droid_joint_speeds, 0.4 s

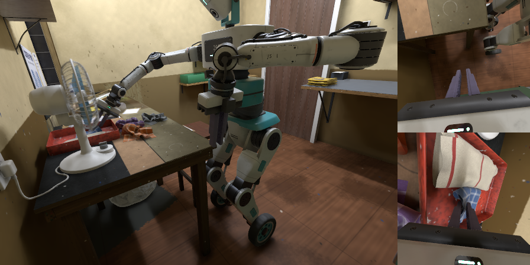R joints 85 48 -118 63 78 -21 -58, 703 -419 782, 67 0 -74, 74 0 67, 15. L joints 78 75 -80 118 95 -83 -48, 383 296 872, 0 -19 -98, -100 0 0, 16. Torso joints 321. Base. Camera 714 744 1134, -47 -79 -38, -84 53 -6

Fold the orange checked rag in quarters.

[0.06, 0.06, 0.01, 0.09, 0.12, -0.16, -0.12, 0.88, 0.00, 0.00, 0.00, 0.00, 0.00, 0.00, 0.00, 0.87, 0.000, 0.000, 0.000, 0.000]
